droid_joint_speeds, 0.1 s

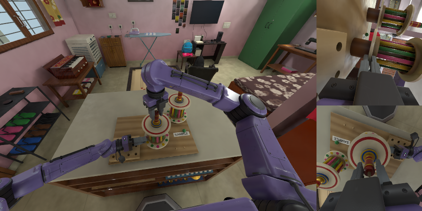R joints 95 26 106 99 -31 -136 -81, 452 -48 282, 0 0 -100, -46 89 0, 35. L joints 56 56 87 107 10 -32 -29, 442 26 80, 16 -98 -13, 2 -13 99, 9. Torso joints 781. Base. Camera 131 -11 661, 71 -10 -70, -14 -99 0

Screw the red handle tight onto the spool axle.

[0.00, 0.00, 0.00, 0.00, 0.00, 0.00, 0.00, 0.63, 0.00, 0.00, 0.00, 0.00, 0.00, 0.00, 0.00, 0.94, 0.000, 0.000, 0.000, 0.00]
